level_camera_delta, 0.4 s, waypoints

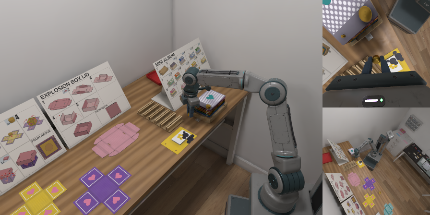R 111 837 964, -1 100 0, 30 0 -95, 23. Base. Camera 924, -3 63 77, 100 5 0

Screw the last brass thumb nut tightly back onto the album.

R515463521500392500495 B500500500
